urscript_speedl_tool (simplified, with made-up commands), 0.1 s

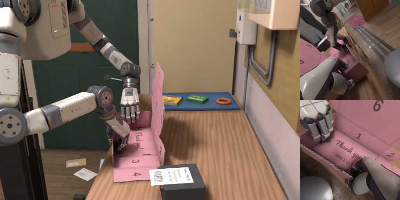R -148 543 1041, -34 92 16, 93 32 15, 0, tips 16 41 122, 20 53 122, 5 54 123, -12 53 120, -28 58 110. L -110 523 1213, 0 100 -5, 2 5 100, 3, tips 17 -41 122, 23 -60 125, 4 -58 124, -12 -58 120, -27 -58 109. Base. Camera 1331, -1 34 94, 100 2 0

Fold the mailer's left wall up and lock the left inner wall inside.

right: speedl(in_tool([0.000, 0.000, 0.000, 0.00, 0.00, 0.00]), a=5)
right: rq_move(255)
right: set_thumb([0.000, 0.000, 0.000])
right: set_index([0.000, 0.000, 0.000])
right: set_middle([0.000, 0.000, 0.000])
right: set_ring([0.000, 0.000, 0.000])
right: set_little([0.000, 0.000, 0.000])
left: speedl(in_tool([0.000, -0.005, 0.018, -0.61, 0.01, 0.00]), a=5)
left: rq_move(255)
left: set_thumb([0.000, 0.000, 0.000])
left: set_index([0.000, 0.000, 0.000])
left: set_middle([0.000, 0.000, 0.000])
left: set_ring([0.000, 0.000, 0.000])
left: set_little([0.000, 0.000, 0.000])
set_base([0.000, 0.000, 0.00])
